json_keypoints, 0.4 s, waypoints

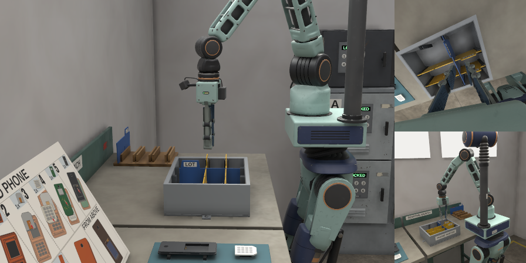R 359 203 166, 0 1 -100, -12 -99 -1, 30. Base. Camera 291 1715 514, 7 -98 -21, -100 -7 -1
{"arm": {"points": [358.4, 202.0, 286.3, 361.8, 227.4, 166.5, 355.6, 177.8, 166.2]}, "base": [0.0, 0.0, 0.000]}

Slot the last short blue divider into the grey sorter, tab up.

{"arm": {"points": [463.0, 94.1, 294.2, 476.2, 114.6, 174.1, 449.1, 72.5, 174.3]}, "base": [-0.2, -0.1, 0.000]}
